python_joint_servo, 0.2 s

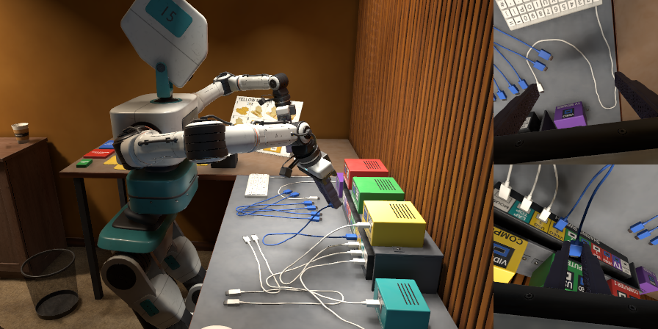R joints 110 40 -110 98 89 -54 30, 592 -135 149, 44 25 -86, -49 87 0, 20. L joints 121 67 -109 108 97 -86 34, 469 340 182, 21 -2 -98, 9 100 0, 128. Torso joints 311. Base. Camera 453 -1187 634, -10 94 -33, 99 10 -2
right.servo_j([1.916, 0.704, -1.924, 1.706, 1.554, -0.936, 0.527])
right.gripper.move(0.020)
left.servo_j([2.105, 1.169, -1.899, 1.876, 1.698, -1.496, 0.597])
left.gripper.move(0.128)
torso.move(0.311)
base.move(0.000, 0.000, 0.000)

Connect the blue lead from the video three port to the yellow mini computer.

right.servo_j([1.990, 0.773, -1.949, 1.773, 1.464, -1.042, 0.800])
right.gripper.move(0.000)
left.servo_j([2.106, 1.168, -1.899, 1.877, 1.698, -1.496, 0.597])
